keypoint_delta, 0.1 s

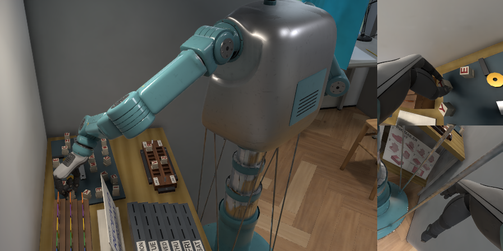R 279 874 1327, 15 99 -1, -98 15 9, 96, tips 15 -12 123, 21 106 124, 4 106 125. L -326 822 874, 7 100 -7, 69 0 72, 6, tips 15 -32 124, 15 -61 125, 6 -44 71. Base. Camera 869, 4 53 85, 100 -7 0

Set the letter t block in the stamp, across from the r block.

L500474500496501497504501505t501485495i502514495m500500498 B500500500
